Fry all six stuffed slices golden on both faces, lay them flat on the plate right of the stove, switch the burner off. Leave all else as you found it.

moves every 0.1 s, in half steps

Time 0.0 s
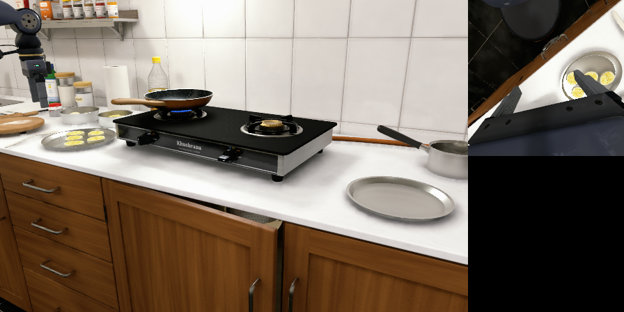C519 R356553521500600500438500578110e300460465

hold
R500494500
R500484500e500484500
R501468498e500466500
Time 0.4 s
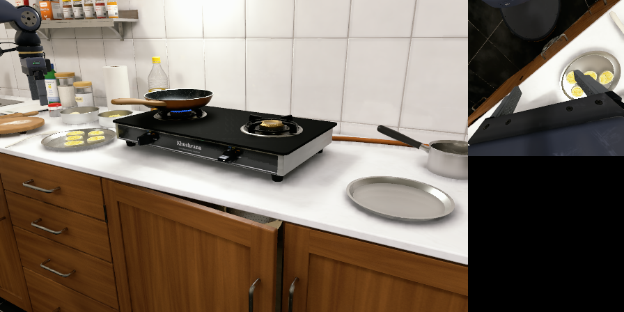C519 R356550521500600500438500578110e300459465

R501456498e500458500
R501448498e497458496
R500450500e497460496
R498456499e498460499
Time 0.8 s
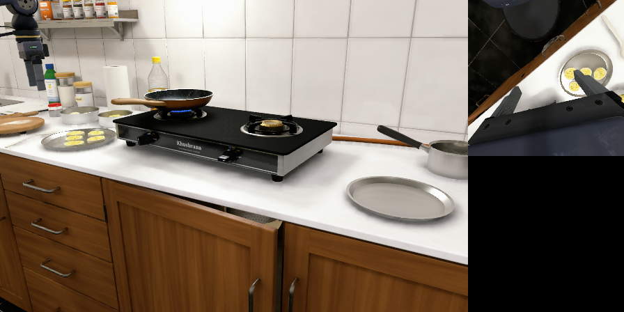C519 R356539521500600500438500578110e300450465

R499464497e500460500
R501462498e502460501
R501462498e502460501
R500460500e500460500
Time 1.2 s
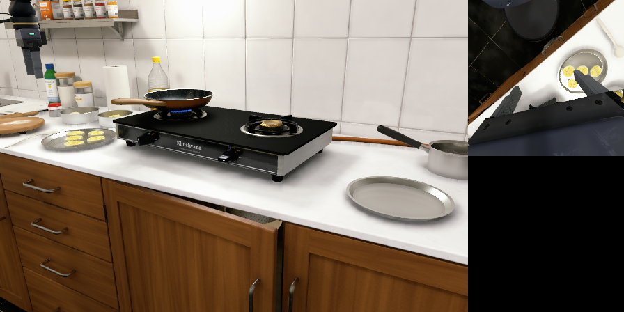C519 R356531521500600500438500578110e300441465

R500464500e502460501
R501474498e504462505
hold
hold
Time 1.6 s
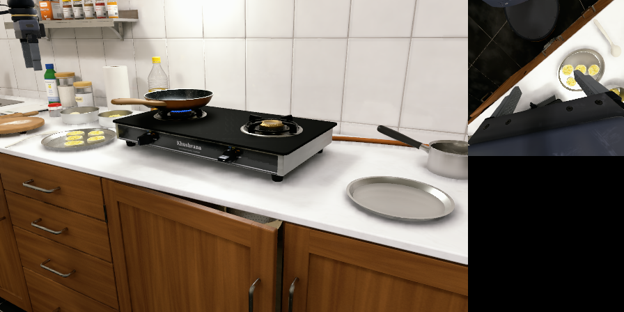C519 R356527521500600499438500578110e301434465

hold
hold
hold
R503484499503498499500
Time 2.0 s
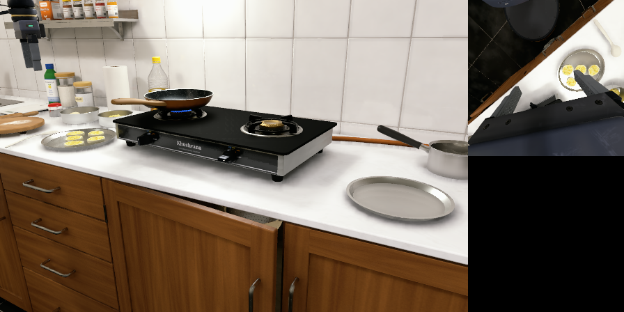C519 R356526521500600500438500578110e300434465

R507468499504496497500
R512444499504492497500
R516422500502490496500
R522400501503488495500
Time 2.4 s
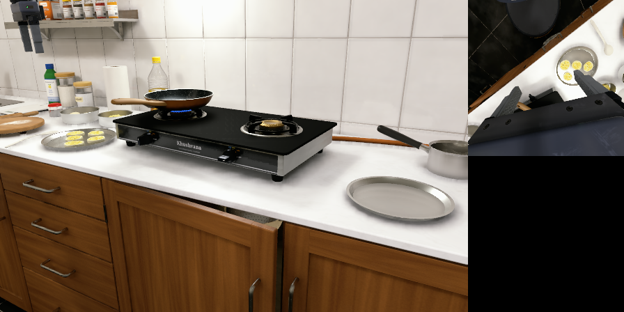C519 R359512521503600502433500574110e298434462

R525388500505486496500
R527382501505484496500
R527384501505484496500
R522398501504486497500
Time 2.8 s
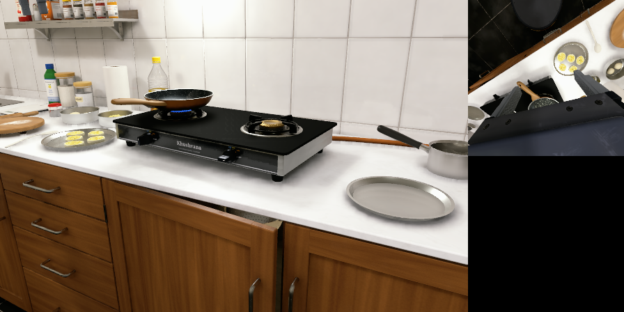C519 R365486522505600507425500566110e297434461

R521414500504488497500
R516438500502492496500
R509460500501496498500
R504482500500498500500
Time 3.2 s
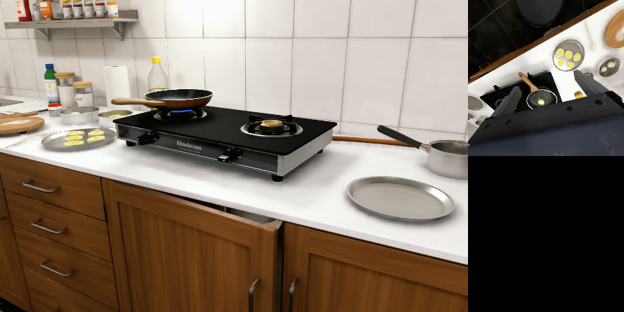C519 R368474522506599508422500562110e299434463

hold
R501500498
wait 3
B501498501
B503491504
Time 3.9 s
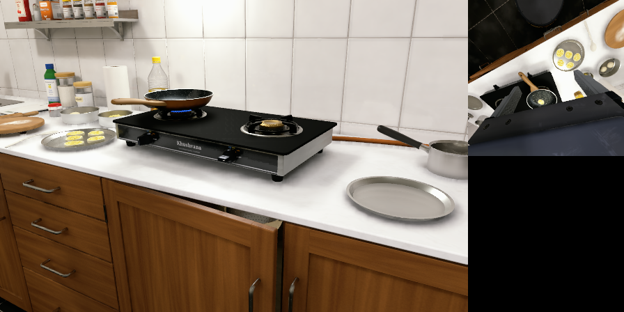C519 R368474522506599508421500562110e300434464

B507481509
B511471514
B514462518
B517454522
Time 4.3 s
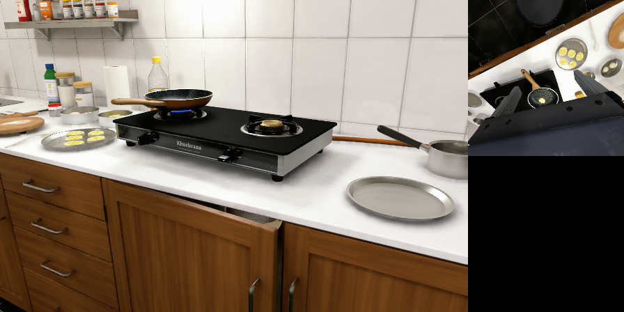C519 R376474519506599508419500559110e310434458

B519449525
B521444527
B522440529
B523439529
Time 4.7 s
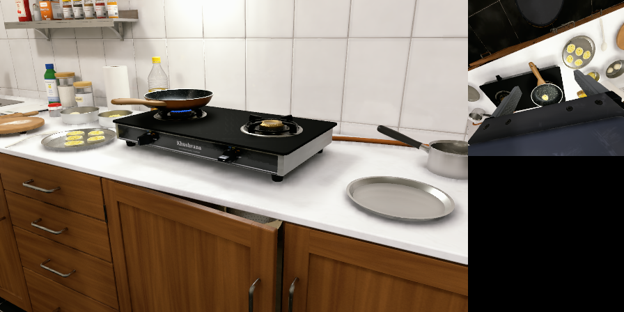C519 R393474513505599509414500552110e332434447

B524438530
B523440530
B521443528
B520447526
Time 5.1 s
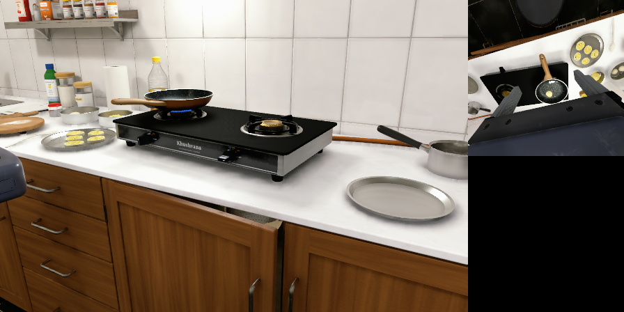C519 R411474508504599509410500544110e357434437

B518453523
B515461519
B512468515
B508478510
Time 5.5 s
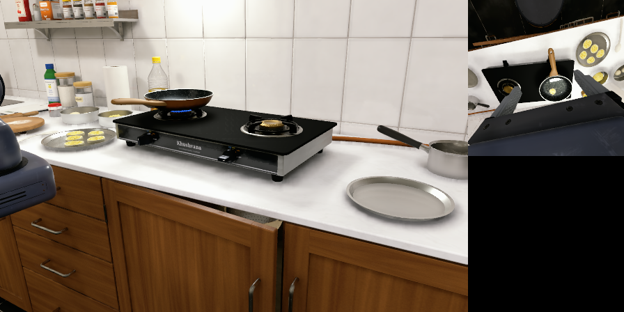C519 R425474506504599510408500538110e374434432

B504488506
hold
hold
hold
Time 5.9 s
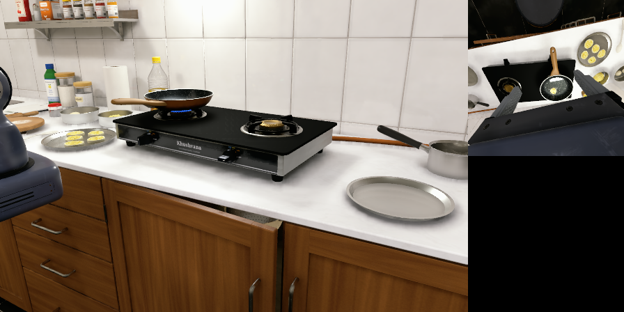C519 R426474506504599510407500537110e377434431

hold
hold
R494508506500496500466
R485520515499494497500
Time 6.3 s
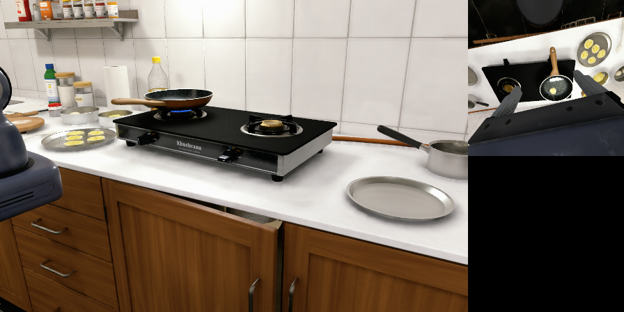C519 R426475506504599510407500536104e377434431

R474538527499488497500
R464552538497484496500
R454566548498480495500
R446576555498476495500
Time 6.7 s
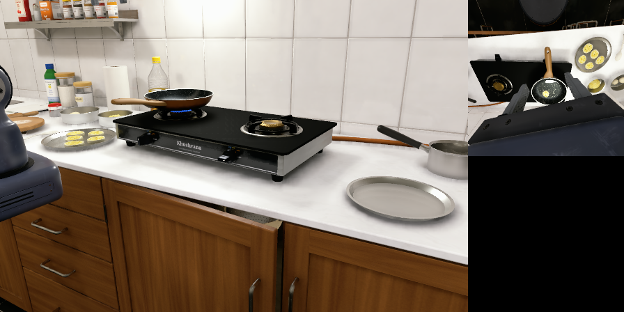C519 R418486515506599509403504525076e377434433

R444582558497472494500
R443582560496472495500
R443580560496474495500
R443580560496474495500
